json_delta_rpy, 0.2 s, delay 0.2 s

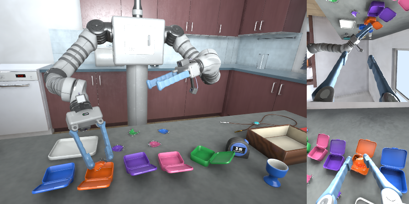R 716 -232 56, 70 31 -64, 40 -92 0, 37. L 587 -35 240, 20 -93 -30, 97 16 17, 70. Camera 1125 -194 366, -91 26 -33, 26 96 3

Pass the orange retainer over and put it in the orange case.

{"right": {"position": {"x": -0.1, "y": 0.1, "z": -10.3}, "grip": 0.25}}
